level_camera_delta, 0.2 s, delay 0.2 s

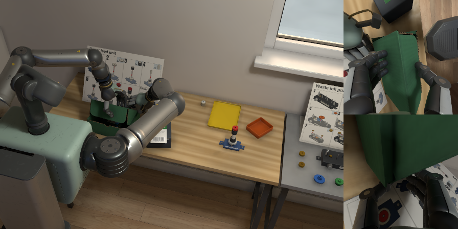R -166 1378 1467, -58 78 24, -78 -62 12, 24, tips 0 -22 145, 23 20 147, 0 20 147, -23 20 146. L -234 1273 1355, 24 97 -2, -53 11 -84, 59, tips 0 41 145, 23 -37 147, 0 -36 146, -23 -36 146. Base. Camera 1430, 2 69 72, 100 -2 0

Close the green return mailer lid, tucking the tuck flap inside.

R500500500500499500499t500500500i500500499m500500500r500500500 L499515498506500499483t500493499i500502500m500502500r500503500 B500500500
